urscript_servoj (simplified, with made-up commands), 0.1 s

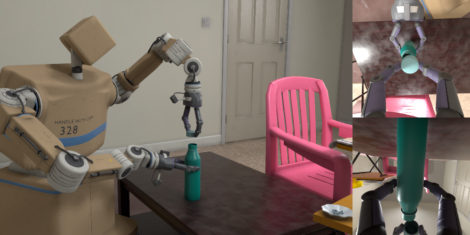R joints 78 7 -93 94 9 -34 -31, 503 168 508, 54 80 -26, -83 56 0, 52, tips 0 -37 146, 0 32 146. L joints 154 10 -122 81 -74 45 122, 502 180 633, -1 0 -100, -84 54 1, 31, tips 0 21 146, 0 -26 146. Torso joints 50. Camera 1069 -1024 919, -46 87 -17, 89 46 0
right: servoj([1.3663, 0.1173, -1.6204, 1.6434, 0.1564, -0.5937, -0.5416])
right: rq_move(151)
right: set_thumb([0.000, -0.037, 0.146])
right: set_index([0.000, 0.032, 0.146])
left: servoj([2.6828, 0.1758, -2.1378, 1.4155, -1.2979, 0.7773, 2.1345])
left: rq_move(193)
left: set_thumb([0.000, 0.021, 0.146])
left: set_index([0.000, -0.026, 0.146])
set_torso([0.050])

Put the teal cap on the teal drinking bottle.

right: rq_move(180)
right: set_thumb([0.000, -0.008, 0.138])
right: set_index([0.000, -0.007, 0.130])
left: servoj([2.6454, 0.1622, -2.1297, 1.4045, -1.2790, 0.7416, 2.4189])
left: rq_move(222)
left: set_thumb([0.000, -0.004, 0.135])
left: set_index([0.000, 0.011, 0.129])
